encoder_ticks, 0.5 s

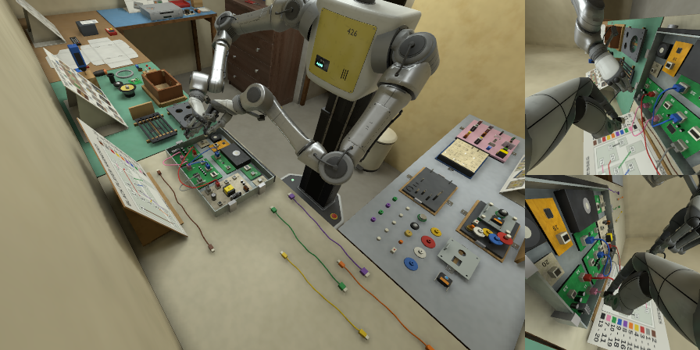R joints 20 71 -55 115 46 -8 -46, 592 -299 103, 74 5 -67, 0 100 7, 0, tips 17 39 134, 18 60 135, 7 48 68, -11 47 60. L joints 43 14 -66 111 7 -62 -13, 567 -165 203, 74 -5 -67, 4 100 -4, 0, tips 17 -39 134, 18 -60 136, 7 -49 67, -11 -47 60. Torso joints 819. Base. Camera 896 491 760, -47 -48 -74, -77 63 7
2277,2856,1424,3357,2570,1958,1528,0,17,39,134,18,60,135,7,48,68,-11,47,60,2543,2204,1298,3310,2126,1339,1895,0,17,-39,134,18,-60,136,7,-49,67,-11,-47,60,819,0,0,2048

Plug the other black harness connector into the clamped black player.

2281,2831,1371,3289,2573,2017,1494,0,21,77,113,25,21,112,7,48,68,-11,46,61,2535,2186,1288,3280,2108,1358,1897,0,19,-59,127,22,-36,126,7,-49,66,-11,-47,59,819,0,0,2048
